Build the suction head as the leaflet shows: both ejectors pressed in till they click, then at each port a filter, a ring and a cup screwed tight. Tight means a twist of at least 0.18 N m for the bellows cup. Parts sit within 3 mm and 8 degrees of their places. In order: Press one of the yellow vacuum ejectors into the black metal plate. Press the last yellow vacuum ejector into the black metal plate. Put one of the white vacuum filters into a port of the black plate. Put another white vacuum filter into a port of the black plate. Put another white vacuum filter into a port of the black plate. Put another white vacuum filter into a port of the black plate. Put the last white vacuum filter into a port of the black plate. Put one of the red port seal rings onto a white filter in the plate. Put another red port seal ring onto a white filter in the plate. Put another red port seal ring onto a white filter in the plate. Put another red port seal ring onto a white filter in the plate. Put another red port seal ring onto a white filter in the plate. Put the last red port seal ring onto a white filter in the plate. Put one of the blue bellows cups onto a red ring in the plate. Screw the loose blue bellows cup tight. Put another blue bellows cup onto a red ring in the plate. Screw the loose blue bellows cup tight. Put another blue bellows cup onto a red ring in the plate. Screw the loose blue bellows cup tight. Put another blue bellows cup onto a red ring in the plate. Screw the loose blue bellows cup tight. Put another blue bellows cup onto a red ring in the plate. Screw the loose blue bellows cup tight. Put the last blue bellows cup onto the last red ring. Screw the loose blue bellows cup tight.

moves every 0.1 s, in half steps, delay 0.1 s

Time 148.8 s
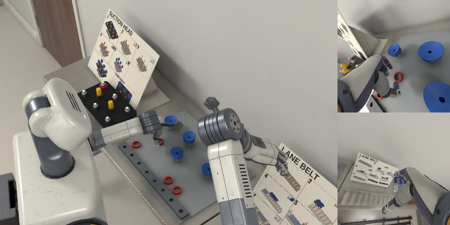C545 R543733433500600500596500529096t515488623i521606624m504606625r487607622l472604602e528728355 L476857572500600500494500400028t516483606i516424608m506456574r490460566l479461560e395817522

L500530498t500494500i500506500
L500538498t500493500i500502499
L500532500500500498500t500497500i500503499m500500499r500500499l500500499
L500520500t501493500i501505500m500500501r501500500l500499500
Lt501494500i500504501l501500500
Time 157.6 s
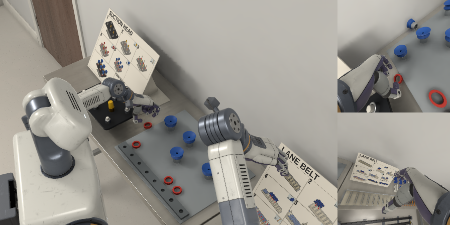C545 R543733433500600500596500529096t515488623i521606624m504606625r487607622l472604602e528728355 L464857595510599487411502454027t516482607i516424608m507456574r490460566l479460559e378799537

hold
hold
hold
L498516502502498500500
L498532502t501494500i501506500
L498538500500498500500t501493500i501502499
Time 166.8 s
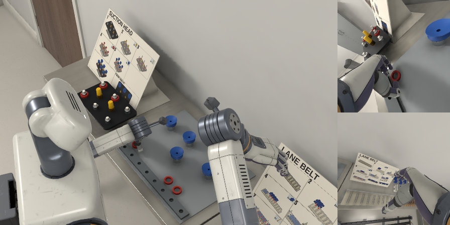C545 R543733433500600500596500529096t515488623i521606624m504606625r487607622l472604602e528728355 L453862568499600499544500410021t517477607i517427608m506457574r490460566l479461560e390822509

Lt501494500m500500501r499500500l500499500
Lt501494500m500500501r500500501l500500501
Lt499503499i500502499m500500499r501500500
Lt499501498i501505498m500500497r500500498l500500498
L500498500t500498498i501507498r500500497l501500497
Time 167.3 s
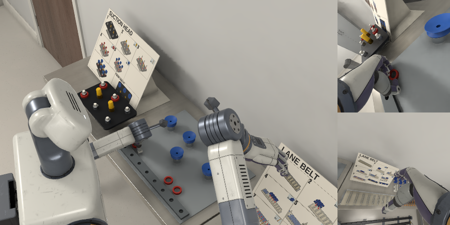C545 R543733433500600500596500529096t515488623i521606624m504606625r487607622l472604602e528728355 L453864568499600500544500410018t517476607i517430608m506457574r490460566l479461560e390822508

L500480502500504498500i501505498m500500497r500500497
L498460506500510498500t501494499i501506499m500500497r500500497l501499497
L493444520500522500500m500500497r500500497
L490440537500530500500t501494498m500500497r500500497l500500498
L487442551500534500500i501506498m500500497r500500497l500500498e458462548
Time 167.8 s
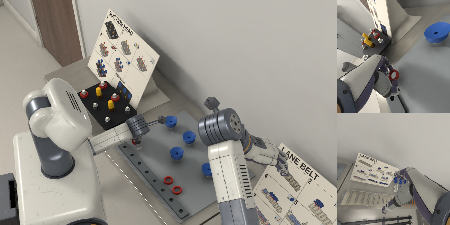C545 R543733432500600500596500529096t515488623i521606624m504606625r487607622l472604602e528728355 L453856571500600500534500406017t517476607i517432607m506456569r490460561l479460555e385818513

L483446559500536500500
L481452563500536500500t500494498m500500497r500499497l500499498
L479456567500536500500
L480462569500536500500m500500497l500499498
L480466569500534500500m500499498r500499498
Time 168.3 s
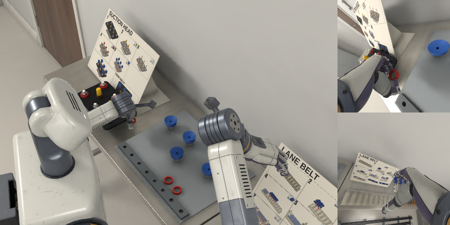C545 R543733433500600500596500529096t515488623i521606624m504606625r487607622l472604602e528728355 L448843587499600499503499400016t517476607i517432608m506456565r490459558l479459553e375808524

L480480571502534498500
L481500567502532498500e473462525
L486522545500524500500m500499499r499498499l500499499e483476515
L493534520500512500500
L498528504
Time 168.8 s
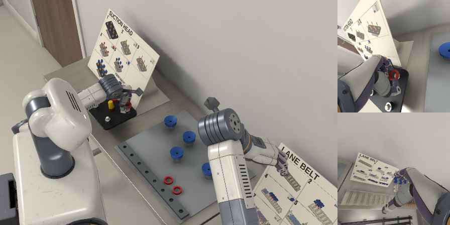C545 R543733433500600500596500529096t515488623i521606624m504606625r487607622l472604602e528728355 L444841601499600499478499402017t517476607i517432608m506455563r490458556l478459551e371800530

L500512500
hold
hold
hold
L500502500
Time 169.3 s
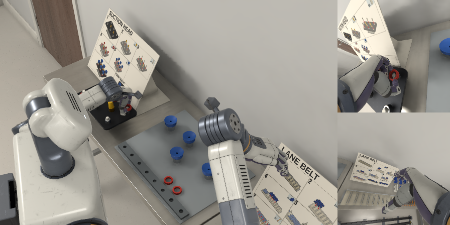C545 R543733433500600500596500529096t515488623i521606624m504606625r487607622l472604602e528728355 L444845602500600500477500403017t517476607i517432608m506455563r490457556l478458551e371801529

L498504500
L498508500
L498510500
L500510500
L500510500
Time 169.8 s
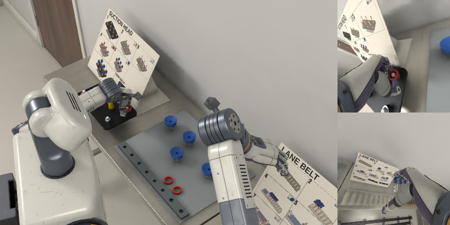C545 R543733433500600500596500529096t515488623i521606624m504606625r487607622l472604602e528728355 L443847602500600500477500403017t517476607i517432608m506455563r490457556l478458551e371802528

L500510500
L498510500
L500510500
L500510500
L500510500
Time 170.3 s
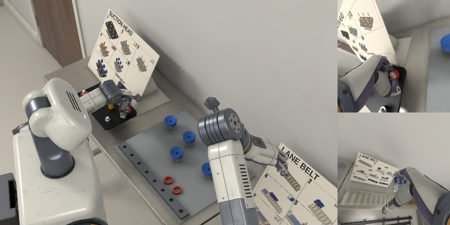C545 R543733433500600500596500529096t515488623i521606624m504606625r487607622l472604602e528728355 L443849602500600500477500403017t517476607i517432608m506455563r490457556l478458551e371803527

L500510500
L500508500
hold
hold
Lt500497499i500504499
Lt500501500i500501500
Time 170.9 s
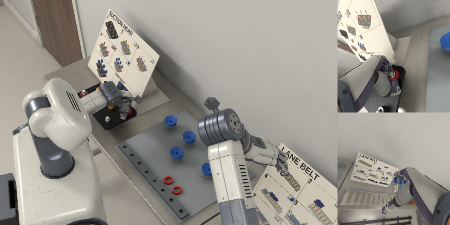C545 R543733432500600500596500529096t515488623i521606624m504606625r487607622l472604602e528728355 L443850602500600500477500403017t517475606i517432607m506455563r490457556l478458551e371803527

Lt500502500i500498500
Lt500505501i500496500
Lt499505501i499495500
Lt499504500
Li499497500
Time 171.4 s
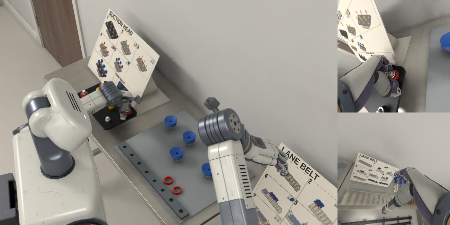C545 R543733432500600500596500529096t515488623i521606624m504606625r487607622l472604602e528728355 L443850602500600500477500403024t516480607i517428607m506455563r490457556l478458551e371803527

Lt500502499i500498500
hold
Li500498501
L502488498500504500500t501500500
L504466496500508500500t500500501
L511452483500518500500t499507508i499488511m500501505r500502504l500502503
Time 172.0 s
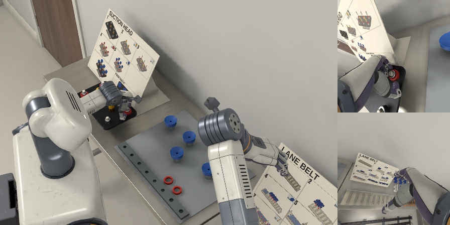C545 R543733433500600500596500529096t515488623i521606624m504606625r487607622l472604602e528728355 L443849602500600500475500403027t517482606i517425608m506455563r490457556l478458551e371803527

L526454461502530498500t498512514i499488513m500502507r500501504l501503505
L537466440502538498500m500502507r500502507l500501503e474476501
L543480432500540498500m500500506r500500504l501501505
L544490430500540498500t498501502m500500505
L546496430500540498500t499500500r500500502l501501504
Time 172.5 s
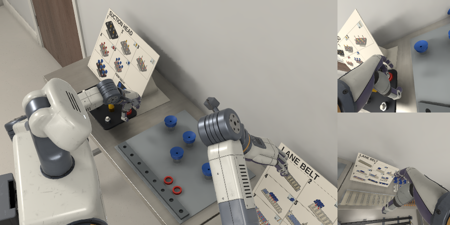C545 R543733432500600500596500529096t515488623i521606624m504606625r487607622l472604602e528728355 L452840587501600501446501416044t515494620i516413621m506456572r490459563l478461557e365797528

L544500430500540498500t500500499r500500502
L544502430500540498500t501500499r500500502
L544502430500540498500t501500500r500500502l500500501
L544502430500542498500
L544504430500542496500r500501501e503480524
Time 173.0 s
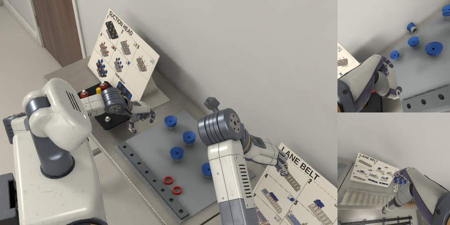C545 R543733433500600500596500529096t515488623i521606624m504606625r487607622l472604602e528728355 L463840571502600501422502438044t515493620i516413621m506457574r490459565l479461559e364795529

L544506430500540496500
L546504430500540498500
L546504430500540498500
L544504430500540498500
L544504430500540498500
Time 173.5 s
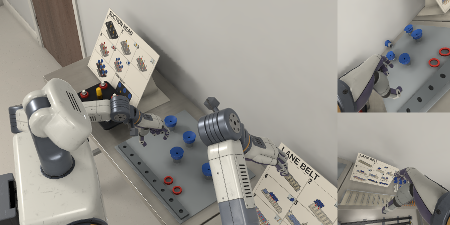C545 R543733433500600500596500529096t515488623i521606624m504606625r487607622l472604602e528728355 L476841551504600500404504473044t515493620i516413621m506457574r490460566l478461560e368790538

L544506430500540498500
L545508432500540498500
L544510430500540498500
L545512432500540496500
L543518434500540498500
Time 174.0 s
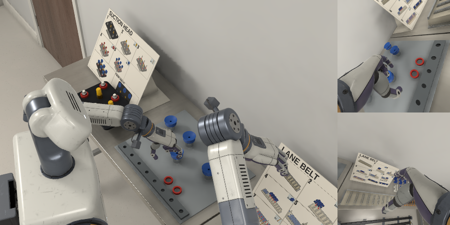C545 R543733433500600500596500529096t515488623i521606624m504606625r487607622l472604602e528728355 L487844533506600500401506508044t515493620i516413621m506457574r490460566l478461560e379789547

L543526434500540498500
L535532446500534498500
L526536461498526498500
L513530479498516498500
L506516492
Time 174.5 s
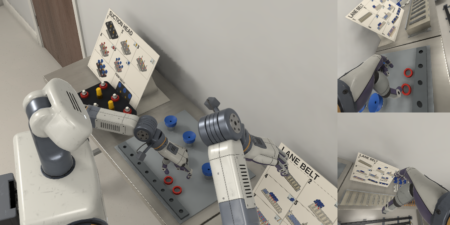C545 R543733433500600500596500529096t515488623i521606624m504606625r487607622l472604602e528728355 L495851521506600498406507534044t515493620i516413621m506457574r490460566l478461560e390793549

hold
L500500500500500500500
hold
L500502500
L500510500
L498520500
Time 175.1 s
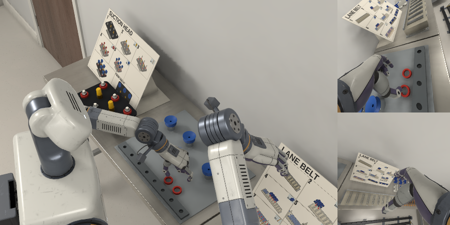C545 R543733433500600500596500529096t515488623i521606624m504606625r487607622l472604602e528728355 L495852520507600498407507535044t515493620i516413621m506457574r490460566l478461560e391794549

L498526500
L500526500
L500526500
L500522500
L500516500
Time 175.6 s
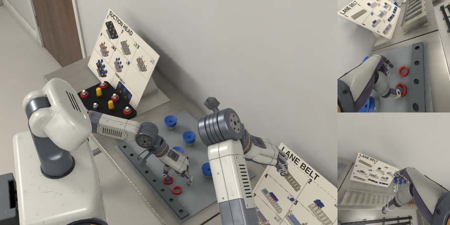C545 R543733433500600500596500529096t515488623i521606624m504606625r487607622l472604602e528728355 L495859520507600497407507535044t515493620i516413621m506457574r490460566l478461560e391796547

hold
L504502504
L510502509
L517502513
L517502513
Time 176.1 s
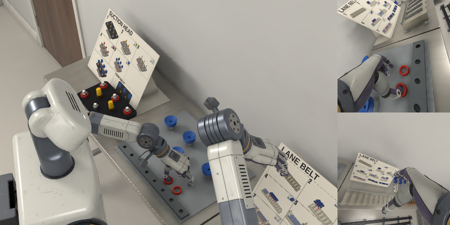C545 R543733432500600500596500529096t515488623i521606624m504606625r487607622l472604602e528728355 L497860522506600498407507535044t516494620i516413621m506457574r490460566l478461560e393797547

L517502511
L515502511t499500500
L515502513
L515500511
L508488508
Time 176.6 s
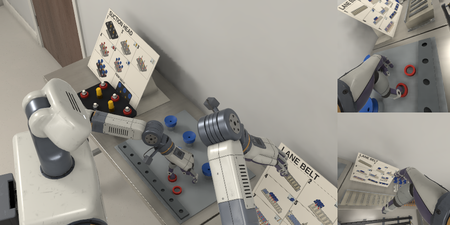C545 R543733432500600500596500529096t515488623i521606624m504606625r487607622l472604602e528728355 L500860525506600498407507535044t516494620i516413621m506457574r490460566l478461560e396798547

L500474502500500500500t499498497i499504494
L488468503502496502500t501490489i501511487
L478474507502492504500t501491495i500504500
L470488510500490506500i500503501m500500498r500500498l501500498
L469500514500488508500t500498494i500502495m500500501r500500501l501500500
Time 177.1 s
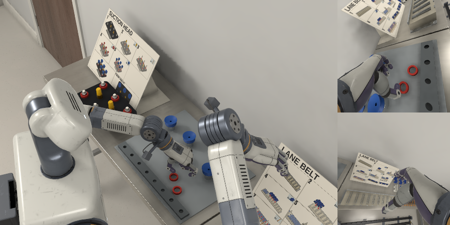C545 R543733432500600500596500529096t515488623i521606624m504606625r487607622l472604602e528728355 L497854526504600499405504531032t516485614i515419617m506457574r490460566l479461559e393794549

L469508514502488508500i500501492m500500501r500500501
L473512511502490506500i500500493r500500501l500500501
L480510507t500499498i500501498
Lt500498500m500500499
Lm500499500
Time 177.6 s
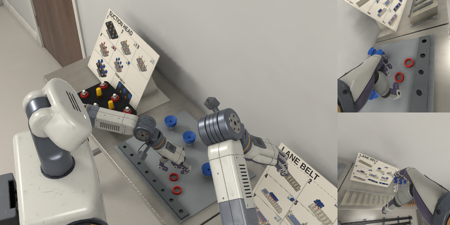C545 R543733433500600500596500529096t515488623i521606624m504606625r487607622l472604602e528728355 L491856529500600500403500524028t516483607i516423608m506457574r490460566l479461560e389792549

Lt500499500m500499500
Lm500500501
L500506498500498500500
L498516496m500501500
L496526496e497520482
L498530498e499520482
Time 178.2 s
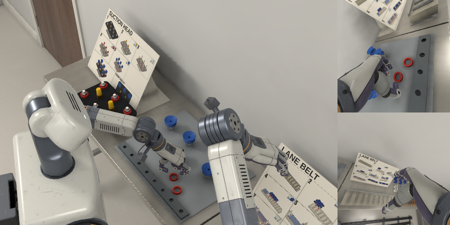C545 R543733433500600500596500529096t515488623i521606624m504606625r487607622l472604602e528728355 L491858528500600500403500524026t516482607i516424608m506457575r490460566l479461560e389793549

L500530498t502489500i502511500e501516488
L500526498t501498499i501502499m500500499
L500518500t501497500i500504500m500499500
Lt500499500i499500500
L500502500t499501500i500505500m500500499
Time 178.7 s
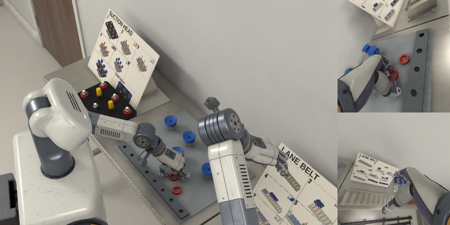C545 R543733433500600500596500529096t515488623i521606624m504606625r487607622l472604602e528728355 L491864528500600500403500524019t517477607i517429607m506456574r490460566l479461560e389796546

Lt500499499i501507499m500500497r500500497l500500498
Lt500497498i501508498l501500497
Li501505498m500500497r500500497
L500488500500496500500t501493498i501506498m500500497r500500497l501499497
L500464502500494500500i501507498m500500497r500500497
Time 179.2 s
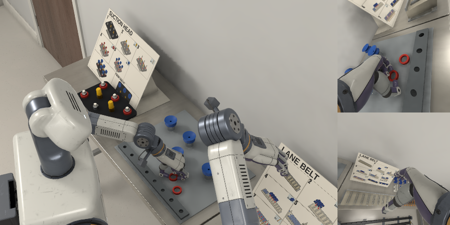C545 R543733433500600500596500529096t515488623i521606624m504606625r487607622l472604602e528728355 L491863528500600500403500523017t517476606i517432607m506456570r490460563l479461556e389796546

L496442506500486500500m500500497l500500498
L487432513500474500500t499495498m500500497r500500497l500500498
L475434521500464502500
L466440534500460502500m500500497r500499497l500499498
L458450542500460500500
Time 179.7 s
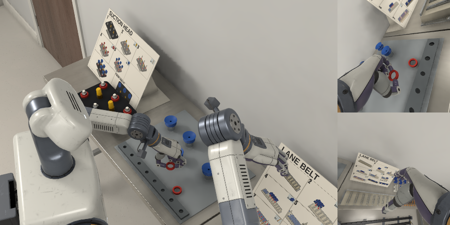C545 R543733433500600500596500529096t515488623i521606624m504606625r487607622l472604602e528728355 L487849531500600500400500503017t517476606i517432608m506456566r490460559l479460553e383793546

L452460548500460500500m500500497r500499498l500499498e444492471
L449470551500460500500
L447476553502460502500
L445482555502460502500t500496499m500499499r500499499l500499499
L445484555500462500500
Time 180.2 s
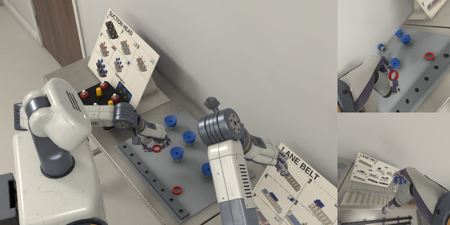C545 R543733433500600500596500529096t515488623i521606624m504606625r487607622l472604602e528728355 L474840544500600500406500467017t517476606i517432608m506456563r490459557l478459551e370791539

L445488555500462500500
L443490557500460502500r499498499
L445492557500460502500
L445492555500460502500
L445492555502460500500
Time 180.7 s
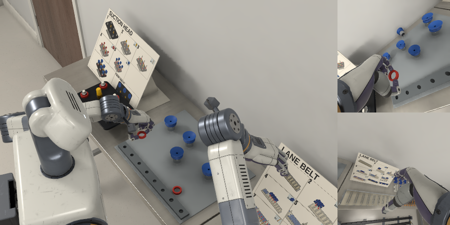C545 R543733433500600500596500529096t515488623i521606624m504606625r487607622l472604602e528728355 L459837560500600499425499434017t517476607i517432608m506455562r490457555l478458551e359793526

L445490555502462500500
L443490557500460502500
L443490557500460502500e493504484
L443492557500460500500
L445492555500462500500
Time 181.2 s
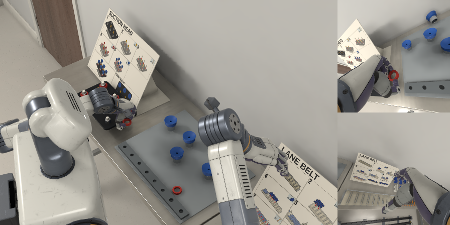C545 R543733433500600500596500529096t515488623i521606624m504606625r487607622l472604602e528728355 L444834575500600499452499412017t517476607i517432608m506455562r490457555l478458551e356795519

L445492555500460500500
L445490557502460502500
L445492557502460502500
L445494557500462502500e506506506
L443496555500460500500e508504508
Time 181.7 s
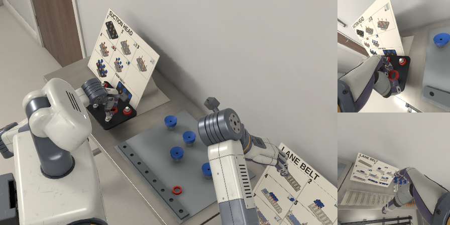C545 R543733433500600500596500529096t515488623i521606624m504606625r487607622l472604602e528728355 L430833589500600499486499401017t517476607i517432608m506455562r490457555l478458551e358797518

L443498557500460500500e510504509
L443506555500460502500
L445512555500462502500
L449522551502462502500
L454538546502460500500
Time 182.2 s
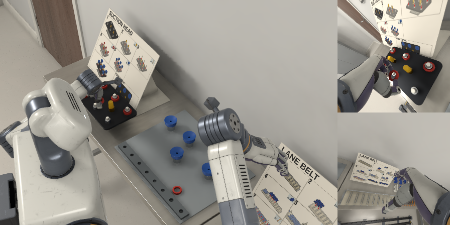C545 R543733433500600500596500529096t515488623i521606624m504606625r487607622l472604602e528728355 L416834602500600499518499402017t517476607i517432608m506455562r490457555l478458551e361799520

L468550534500466500500
L483552519500478500500
L494540506502490502500e508508500
hold
L500504498
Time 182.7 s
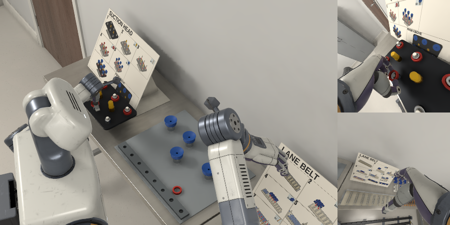C545 R543733433500600500596500529096t515488623i521606624m504606625r487607622l472604602e528728355 L410845608500600500538500407017t517476607i517432608m506455562r490457555l478458551e366803521

hold
hold
hold
L500504502
L500506504
L500508504
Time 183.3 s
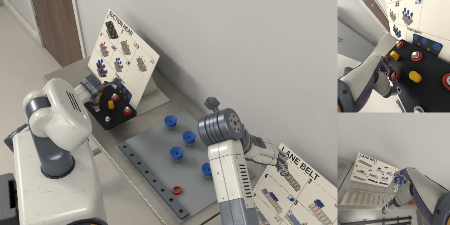C545 R543733433500600500596500529096t515488623i521606624m504606625r487607622l472604602e528728355 L410846608500600500538500407017t517476607i517432608m506455562r490457555l478458551e366803521

L500510502
L500510500t499496498i502508496
L500510500
L500510500
L500510500
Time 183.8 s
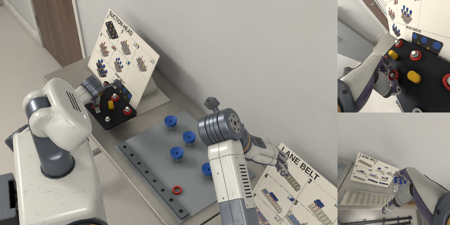C545 R543733433500600500596500529096t515488623i521606624m504606625r487607622l472604602e528728355 L411848608500600500538500407017t517476607i518432608m506455562r490457555l478458551e367804520

L500510500
L500510500
L500510500
L500510500
hold
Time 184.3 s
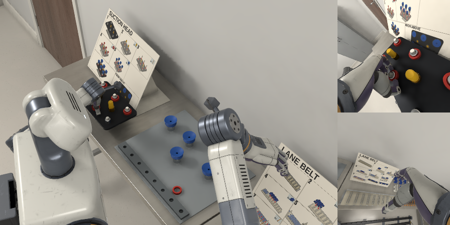C545 R543733433500600500596500529096t515488623i521606624m504606625r487607622l472604602e528728355 L411850608500600500538500407017t517476607i518432608m506455562r490457555l478458551e367804520

L500504500
hold
hold
Le512512491
Le533536478
Le554554467
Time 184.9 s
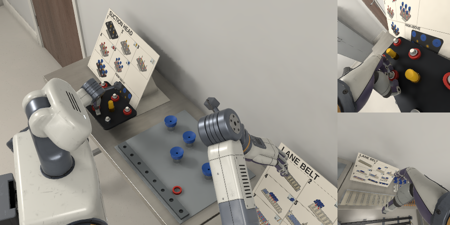C545 R543733432500600500596500529096t515488623i521606624m504606625r487607622l472604602e528728355 L411850608500600500538500407017t517476607i518432607m506455562r490457555l478458551e368805519

Le568558464
Le574556466
Le579550470
Le583542474
Le585536478
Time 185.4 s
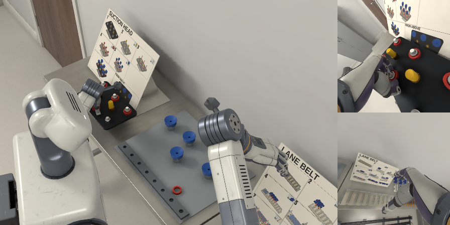C545 R543733432500600500596500529096t515488623i521606624m504606625r487607622l472604602e528728355 L411850608500600500538500407017t517476607i518432607m506455562r490457555l478458551e388821510

Le563524485
hold
hold
hold
Lt500498499i500505498
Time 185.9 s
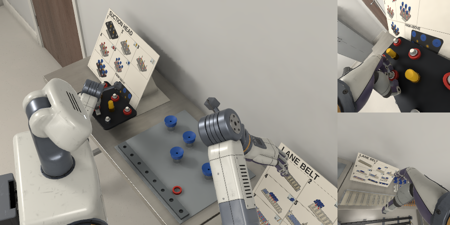C545 R543733432500600500596500529096t515488623i521606624m504606625r487607622l472604602e528728355 L411850608500600500538500407017t517476607i518432607m506455562r490457555l478458551e396823508

Lt500499500i500501500
Lt500502500i500498500
Lt499505501i500496500
Lt499506501i500495500
Lt499504500
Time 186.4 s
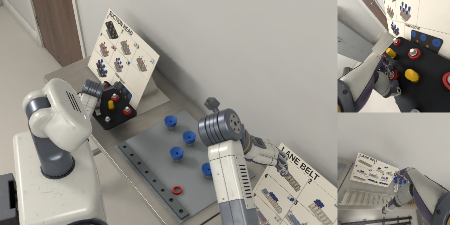C545 R543733432500600500596500529096t515488623i521606624m504606625r487607622l472604602e528728355 L411850608500600500538500407021t517478606i518430607m506455562r490457555l478458551e396824508

Lt500504500i500497500
Lt500503500
L500502500
Li499499501
L500490500t500502501
L500466500500502500500
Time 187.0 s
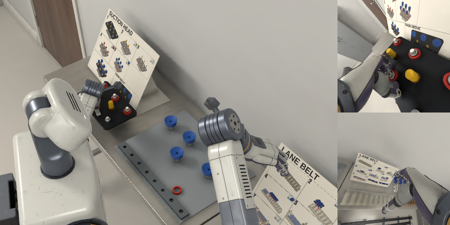C545 R543733433500600500596500529096t515488623i521606624m504606625r487607622l472604602e528728355 L411850608500600500538500407027t516482607i517426608m506455562r490457555l478458551e396823509

L502442498500510500500t500501500i499498500m500501505r500501502l500501501
L507432490500526500500t500500499m500502507r500502506l501502505
L517438479500536500500m500501509r500502504l501502504
L528448467500540500500t500499500m500500506r500502507l501502506
L538462456498542500500m500499505
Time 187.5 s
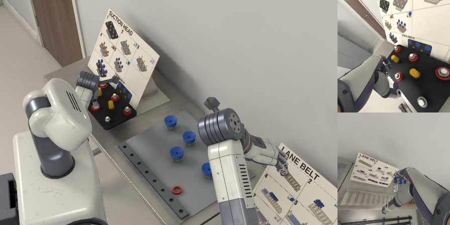C545 R543733433500600500596500529096t515488623i521606624m504606625r487607622l472604602e528728355 L414835604500600500516500401027t516482606i516424608m506457571r490459561l478461555e391821510

L543476450498542500500r500501505l500500504
L547486448498542498500m500500502l500500502
L547494448500540498500
L547500446500540498500
L547506446500540500500
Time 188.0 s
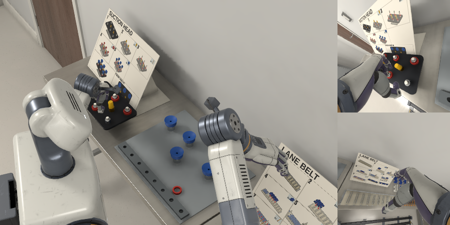C545 R543733433500600500596500529096t515488623i521606624m504606625r487607622l472604602e528728355 L426832591500600500480500402027t516482607i516424608m506456574r490460566l478461559e385821503

L547508446498542500500
L547510448498542500500
L547512448500542498500
L547512448500540498500
L545512446500540498500
